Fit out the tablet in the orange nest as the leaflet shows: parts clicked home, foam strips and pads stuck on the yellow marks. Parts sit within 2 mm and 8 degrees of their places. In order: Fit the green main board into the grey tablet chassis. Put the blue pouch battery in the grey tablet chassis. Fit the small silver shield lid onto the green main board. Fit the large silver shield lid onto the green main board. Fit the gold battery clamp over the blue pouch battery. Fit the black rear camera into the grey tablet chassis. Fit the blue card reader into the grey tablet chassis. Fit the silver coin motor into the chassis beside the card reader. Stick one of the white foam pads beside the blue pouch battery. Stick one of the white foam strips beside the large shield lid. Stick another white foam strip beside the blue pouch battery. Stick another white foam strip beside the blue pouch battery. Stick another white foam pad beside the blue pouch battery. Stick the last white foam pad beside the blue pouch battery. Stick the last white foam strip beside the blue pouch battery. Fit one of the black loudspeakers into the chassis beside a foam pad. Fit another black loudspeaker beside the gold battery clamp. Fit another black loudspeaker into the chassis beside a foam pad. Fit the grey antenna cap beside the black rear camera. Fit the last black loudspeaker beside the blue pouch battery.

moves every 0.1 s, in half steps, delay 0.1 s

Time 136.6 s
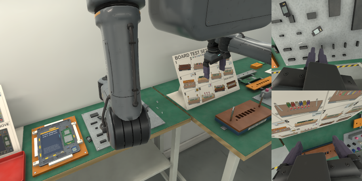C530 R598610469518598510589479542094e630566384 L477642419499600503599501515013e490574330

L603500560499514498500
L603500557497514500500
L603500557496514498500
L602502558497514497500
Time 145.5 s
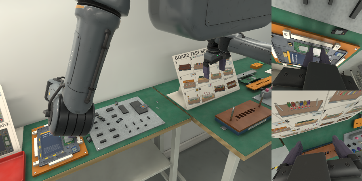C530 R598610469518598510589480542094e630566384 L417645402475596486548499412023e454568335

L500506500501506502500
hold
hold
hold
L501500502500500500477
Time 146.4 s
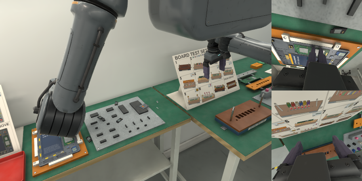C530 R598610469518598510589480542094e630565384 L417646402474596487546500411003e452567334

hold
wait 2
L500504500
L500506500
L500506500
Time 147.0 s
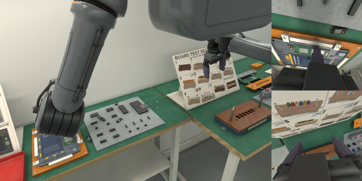C530 R598610469518598510589480542094e630565384 L417647402474596487546500411000e452566334

hold
L500502500
hold
hold
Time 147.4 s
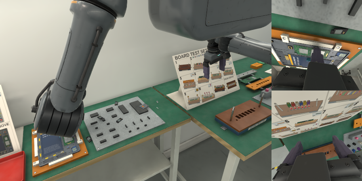C530 R598610469518598510589480542094e630565384 L417647402474596487546500411000e451566334

hold
L501494502
L501484502500500500521
L500480500
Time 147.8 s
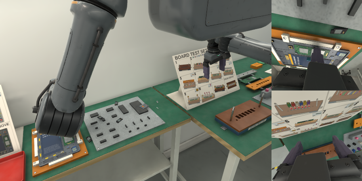C530 R598610469518598510589480542094e630566384 L417646402474596487546500411000e452566334

L499482498
L502488499
L500496500
L500500500
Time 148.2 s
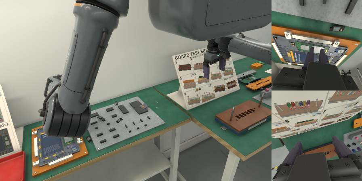C530 R598610469518598510589480542094e630566384 L417643402474596487546500411021e455568334

hold
hold
hold
L526500509500510497492
L558500519500522494500
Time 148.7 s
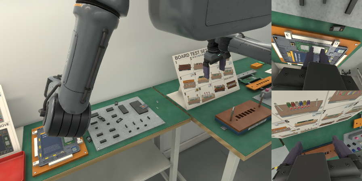C530 R598610469518598510589480542094e630566384 L418643402474596487545500411021e455568335

L588502530504532492500
L605502537505538490500
L613500538502542490500
L616500538501544489500
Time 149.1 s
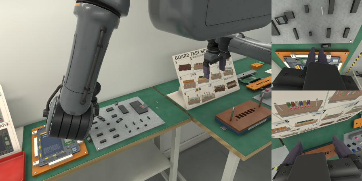C530 R598610469518598510589480542094e630566384 L438643409477597495521500402013e457569333

L617502540501544489500
L614502540501544489500
L616500538498544488500
L618500537498544488500
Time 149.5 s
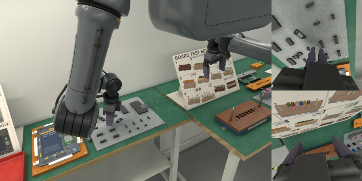C530 R598610469518598510589480542094e630565384 L463643418485599502487500401013e460571338

L618502537498544488500e552520540
L615500537495544488500e563522541
L618500534494542490500e567518543
L615500537495542491500e560514549
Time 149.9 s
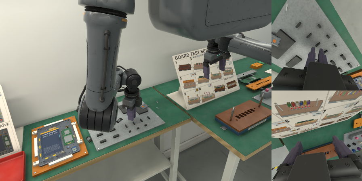C530 R598610469518598510589479542094e630566384 L490643426494600503454500411013e471575347

L613502535495536491500
L609502533496528493500
L589502527497516497500
L557504518500506500500
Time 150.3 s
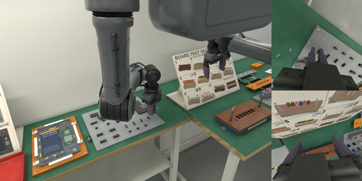C530 R598610469518598510589479542094e630566384 L514644434500600500434500425013e482577359

L528504508
hold
hold
hold
L500514500500502500500
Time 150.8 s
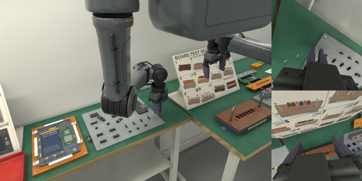C530 R598610469518598510589480542094e630566384 L519644435500600500433500426013e483577364

L500526500500504500500
L497528500
L500522500
L502518499
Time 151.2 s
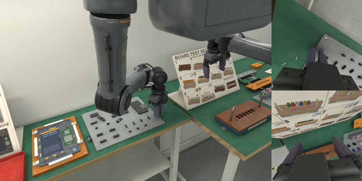C530 R598610469518598510589480542094e630566384 L519649435500600500432500427013e478576367

L500512500
hold
hold
L500504500500500500497
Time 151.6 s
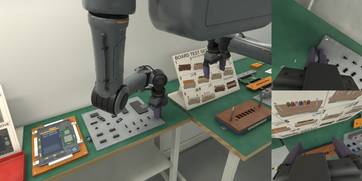C530 R598610469518598510589480542094e630566384 L520651435500600500432500427013e476576368

L500504500500500500496
L500502500
hold
hold
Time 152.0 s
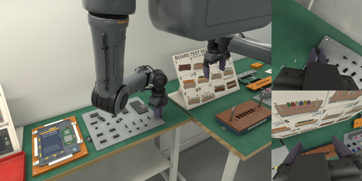C530 R598610469518598510589480542094e630566384 L520651435500600500432500427008e476576368

L499502498500500500497
hold
hold
hold
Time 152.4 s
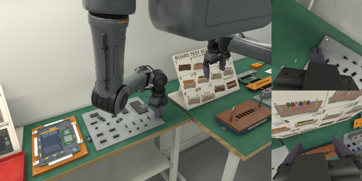C530 R598610469518598510589480542094e630566384 L520651435500600500432500427002e476576368

hold
L499494498500500500496
L499484498
L500470500
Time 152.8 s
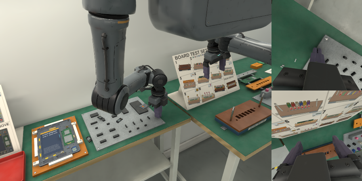C530 R598610469518598510589480542094e630566384 L519650435500600500432500427001e476576368

L501466502500500500509
L500480500
hold
hold
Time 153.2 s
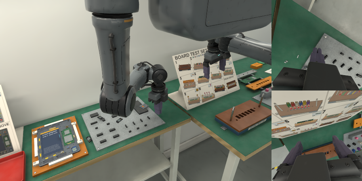C530 R598610469518598510589480542094e630566384 L520645435500600500432500427001e482577365

hold
hold
hold
L475490489500502500500
L449484477500504500500e519504448
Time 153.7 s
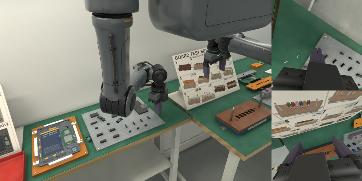C530 R598610469518598510589480542094e630566384 L519645435500600500431500427002e482577365

L424488462500506500500e518502425
L406492454498508501500e511498420
L395496453500510503500e508494428
L395498453501508502500e505494438
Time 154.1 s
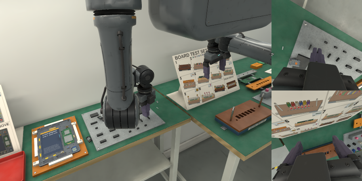C530 R598610469518598510589480542094e630566384 L501642427500600500428500431002e485577350

L395500453500508500500e512492446
L396500451500510500500e518490456
L398500453500510500500e523492468
L396500454500508503500e529496481
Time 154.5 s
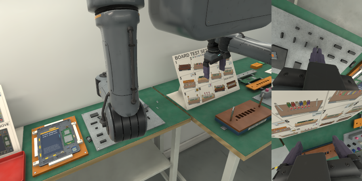C530 R598610469518598510589480542094e629566384 L478642416501600500423501436002e489576338

L398500453500508503500e531498497
L398500453500510500500e533500511
L396498454500508500500e529500525
L396498454500508503500e515506537
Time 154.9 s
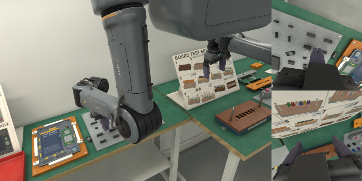C530 R598610469518598510589480542094e630566384 L455642405501600500419501442002e496575338

L395500453500510503500e498508544
L396500454498510501500e483508548
L396498457500508500500e466506547
L394498456500508500500e446506538
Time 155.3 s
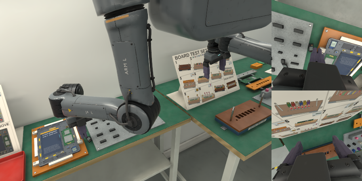C530 R598610469518598510589480542094e630566384 L432642394501600500415501447002e497577347

L393500454498510501500e427504522
L393504454498508501500e416500503
L396510454501506502500e404492476
L401514458501504502500
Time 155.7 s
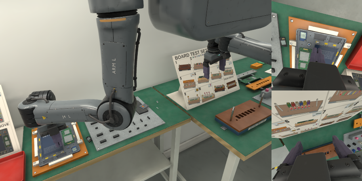C530 R598610469518598510589480542094e630566384 L409643384501600500412500453002e482577353

L422516464
L448514476
L477510488
hold
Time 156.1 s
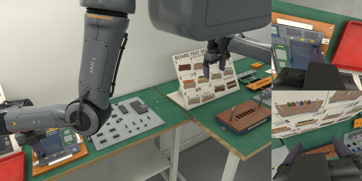C530 R598610469518598510589480542094e630566384 L393646377500600500411500454002e465574345

hold
L501500502
hold
L501504502e492496491
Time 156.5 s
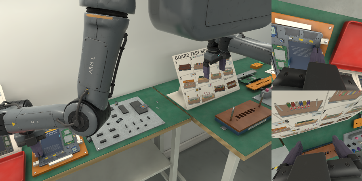C530 R598610469518598510589480542094e630566384 L393646377500600500411500454002e464574344

L503506500e490494485
L502506499e491494486
L500506500500500500511e491494489
hold
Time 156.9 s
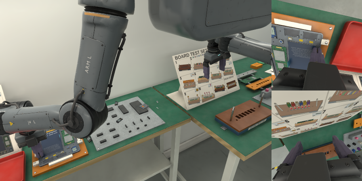C530 R598610469518598510589480542094e630566384 L394648377500600500411500454002e462572341

hold
hold
hold
hold
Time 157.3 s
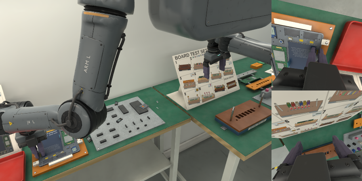C530 R598610469518598510589480542094e630566384 L394648377500600500411500454013e462572341

hold
L500496500
L500490500500496500510
L500492500497480497500
L503498500492462494500
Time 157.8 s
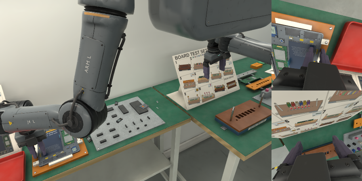C530 R598610469518598510589480542094e630566384 L394646377500600500413500451023e462572341

L503500500488442489500
L503498500487426488500e504506567
L505498503487420485500
L508498504490418482500
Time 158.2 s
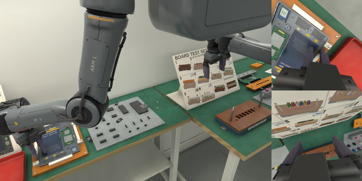C530 R598610469518598510589480542094e630566384 L394646377510599494445501416023e463574352

L505496503492418481500
L504496505495418481500
L505498509499418480500
L505498509502422480500
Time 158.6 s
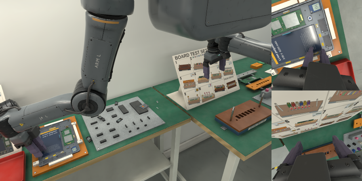C530 R598610469518598510589480542094e630566384 L396646378529596505514501401023e461573366

L501496507503440485500
L500498506502460490500
L501504504502478496500
L501506502
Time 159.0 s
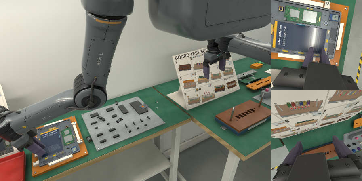C530 R598610469518598510589480542094e630566384 L396645380533593518546500411023e460572370

hold
L499502498
hold
L500500500
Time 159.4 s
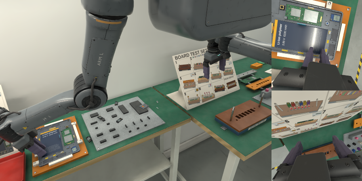C530 R598610469518598510589480542094e630566384 L396646380533593517546500411023e460572370

L500498500500500497503
L498496501504500489500
L497494503509500482500
L495494504508500488500
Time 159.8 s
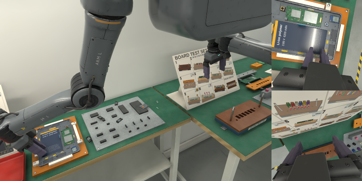C530 R598610469518598510589480542094e630566384 L396646380538590519546499411023e458571370

hold
hold
hold
L500500500
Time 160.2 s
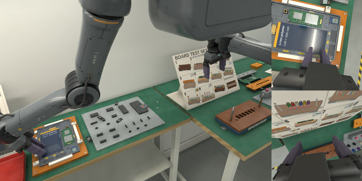C530 R598610469518598510589480542094e630566384 L396645380542588522546500411026e454569370

hold
hold
hold
L500504500
L500508500
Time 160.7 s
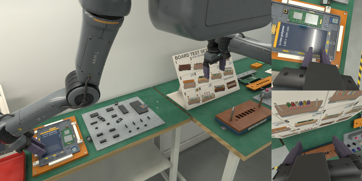C530 R598610469518598510589480542094e630566384 L396645380542588522546500411026e454569370

L500512500
L500512500
hold
hold
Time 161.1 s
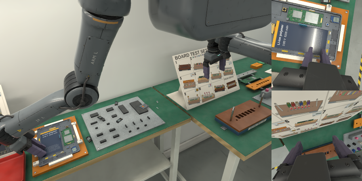C530 R598610469518598510589480542094e630566384 L395647380542588522546500411026e454569369

hold
L504502499
L504498499
hold
L500502500
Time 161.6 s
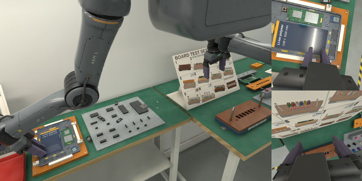C530 R598610469518598510589480542094e630566384 L396647380542588522546500411026e454570369

hold
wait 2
L501502502500500500488
hold
hold
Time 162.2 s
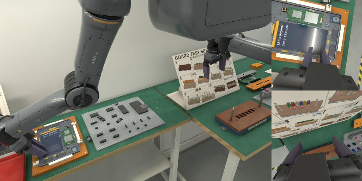C530 R598610469518598510589480542094e630566384 L396647380541588522546500411026e454569369

hold
hold
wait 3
L502498499
L502496499
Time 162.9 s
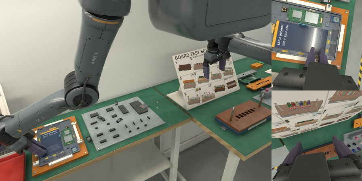C530 R598610469518598510589480542094e630566384 L396647380541588522546500411015e454570369

L499496498
L495498497
L496502495
L499504498500500500507
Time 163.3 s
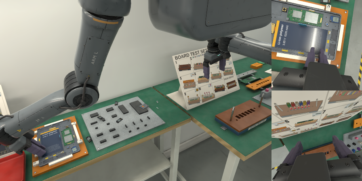C530 R598610469518598510589480542094e630566384 L395646380541588522546500411015e454569369

hold
hold
hold
hold
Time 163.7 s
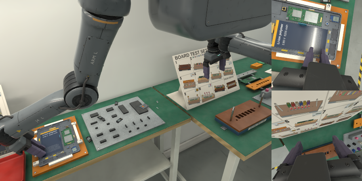C530 R598610469518598510589480542094e630566384 L395647380542588522546500411022e454569369

L500494500
L500488500
hold
L501500502
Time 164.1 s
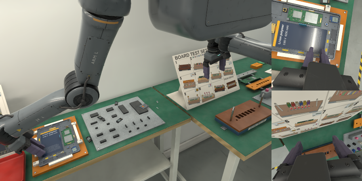C530 R598610469518598510589480542094e630566384 L395645380541588522546500411022e454569370

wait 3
L500500500500500500503
L498498501
hold
hold
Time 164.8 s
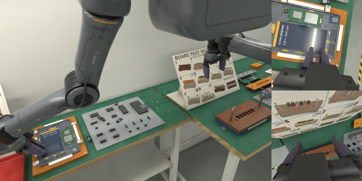C530 R598610469518598510589480542094e630566384 L395645380542588522546500411022e454569370

hold
hold
hold
L499504498
L499508498
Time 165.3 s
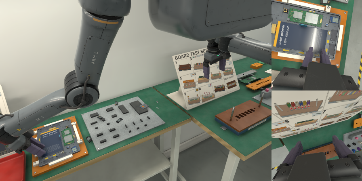C530 R598610469518598510589480542094e630566384 L395645380541588522546500411025e454569370

L500510500
L500510500
hold
L500504497
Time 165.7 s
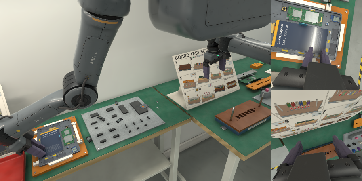C530 R598610469518598510589480542094e630566384 L395647380542588522546500411025e453569368

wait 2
L500500497
L500496497
L500498500
hold
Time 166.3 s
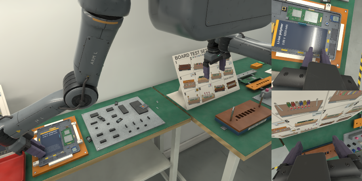C530 R598610469518598510589480542094e630566384 L395647379542588522546500411025e453569369

L500502500
hold
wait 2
L500500500500500500489
hold
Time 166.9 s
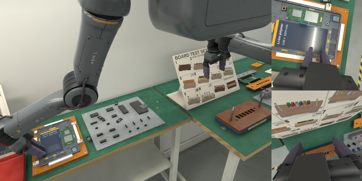C530 R598610469518598510589480542094e630566384 L395647380542588522546500411025e453569368

hold
hold
L500500500500500500497
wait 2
L500498500500500500496
L500496500500500500509
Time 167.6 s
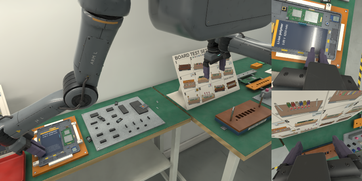C530 R598610469518598510589480542094e630566384 L395647380542588522546500411015e453569368

L502496499
hold
L502504499
L502506499500498500510
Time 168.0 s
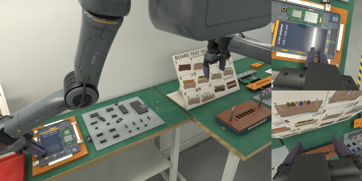C530 R598610469518598510589480542094e630566384 L395646379542588522546500411015e454569369

L500502500500498500507
hold
L500494500
L502488499
